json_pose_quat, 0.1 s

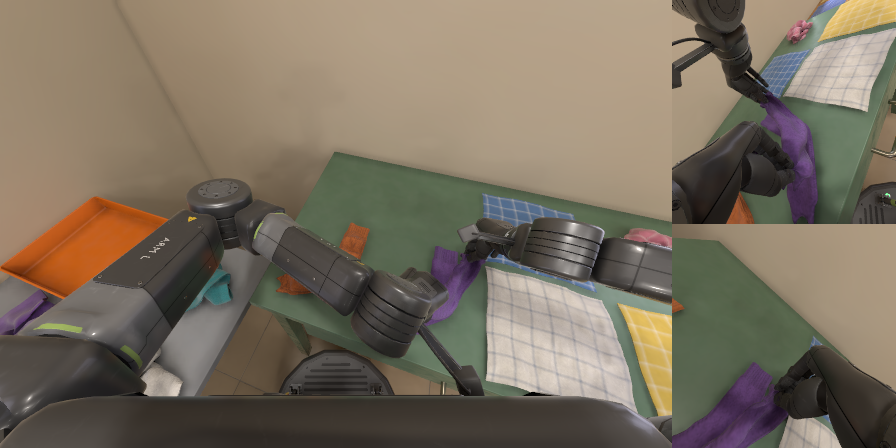R 336 -306 953, -1 0 -100, 97 -25 -1, 0, tips 14 39 125, 20 52 126, 3 50 125, -13 47 122, -28 49 109. L 207 -154 953, 0 0 -100, -62 78 0, 0, tips 15 -37 125, 20 -51 126, 3 -50 125, -13 -47 121, -27 -49 109. Base. Head 0 52. Camera 74 -3 1414, 60 0 -80, 0 -100 0
{"right": {"position": [0.336, -0.306, 0.953], "rotation": [0.003, -0.790, -0.613, 0.001], "gripper": 0.000, "thumb": [0.014, 0.039, 0.125], "index": [0.020, 0.052, 0.126], "middle": [0.003, 0.050, 0.125], "ring": [-0.013, 0.047, 0.122], "little": [-0.028, 0.049, 0.109]}, "left": {"position": [0.207, -0.154, 0.953], "rotation": [0.000, -0.329, 0.944, 0.000], "gripper": 0.000, "thumb": [0.015, -0.037, 0.125], "index": [0.020, -0.051, 0.126], "middle": [0.003, -0.050, 0.125], "ring": [-0.013, -0.047, 0.121], "little": [-0.027, -0.049, 0.109]}, "base": [0.000, 0.000, 0.000], "head": [-0.001, 0.907]}

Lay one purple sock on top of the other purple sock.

{"right": {"position": [0.334, -0.312, 0.943], "rotation": [-0.002, -0.793, -0.609, 0.000], "thumb": [0.019, 0.071, 0.109], "index": [0.019, 0.033, 0.118], "middle": [0.005, 0.041, 0.121]}, "left": {"position": [0.204, -0.159, 0.943], "thumb": [0.018, -0.069, 0.109], "index": [0.019, -0.032, 0.117], "middle": [0.005, -0.043, 0.120]}}
